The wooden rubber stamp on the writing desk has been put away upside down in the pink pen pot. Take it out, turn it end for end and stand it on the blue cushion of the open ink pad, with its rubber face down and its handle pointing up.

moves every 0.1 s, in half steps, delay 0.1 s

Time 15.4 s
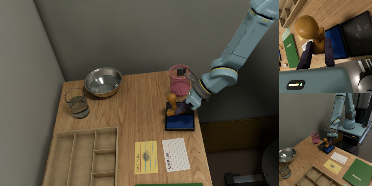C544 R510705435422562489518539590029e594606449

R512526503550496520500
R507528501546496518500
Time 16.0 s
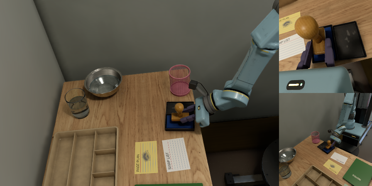C544 R513713435413548509511500599029e588613428

Re499504494
hold
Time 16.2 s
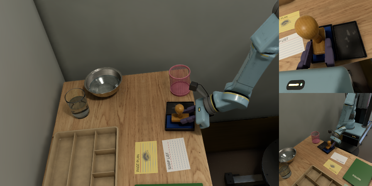C544 R513714435413547510511499599029e588614426

hold
hold
R500502500496502502500
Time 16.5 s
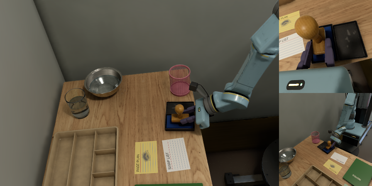C544 R513714435413548510511499599029e588614426

R502506499495506504500e496510482
R503510501496508506500
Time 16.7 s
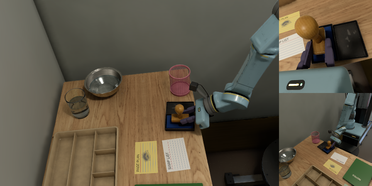C544 R513714435412547510512501599029e587614426

R502508499496508506500e496514473
R501508502e497512479
